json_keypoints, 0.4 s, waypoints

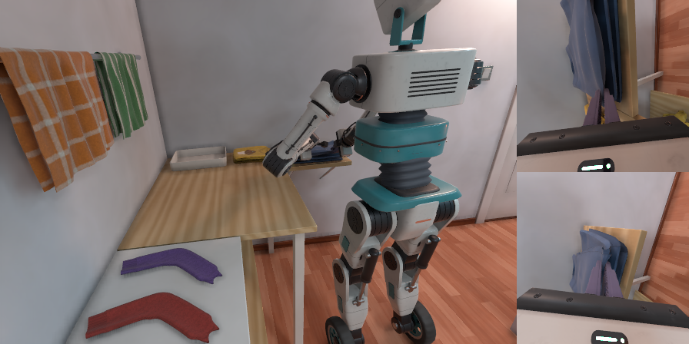R 487 1 838, 83 -9 -55, -54 6 -84, 8. L 510 196 838, 83 -10 -55, -54 6 -84, 7. Base. Camera -742 685 1322, 90 -19 -40, -24 -97 -6
{"right": {"points": [387.1, 11.8, 903.7, 494.6, 0.0, 849.8, 479.2, 1.7, 826.2]}, "left": {"points": [410.1, 207.8, 904.0, 502.5, 197.1, 827.0, 517.4, 195.3, 850.0]}, "base": [0.0, 0.0, 0.000]}

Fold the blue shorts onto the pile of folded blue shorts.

{"right": {"points": [388.1, 10.0, 897.7, 494.8, -1.9, 842.7, 480.8, -0.2, 821.2]}, "left": {"points": [411.0, 205.9, 898.0, 504.1, 195.2, 821.9, 517.8, 193.6, 843.2]}, "base": [0.2, 0.0, 0.000]}
